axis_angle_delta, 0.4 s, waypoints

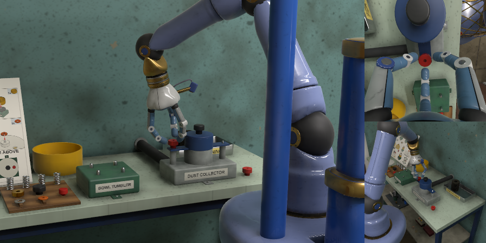R 432 187 123, 1 -26 -96, -83 54 -16, 33, tips 0 -25 146, 22 13 146, -21 12 146. Base. Camera -1069 747 521, 91 -36 -22, -36 -93 1

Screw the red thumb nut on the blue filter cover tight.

position: 0.1 -0.1 -0.7; rotation: -0.02 0.26 0.96 55.8; gripper: 3.3; thumb: 0.0 0.0 0.0; index: 0.0 0.0 0.0; middle: 0.0 0.0 0.0
base: 0.0 0.0 0.0
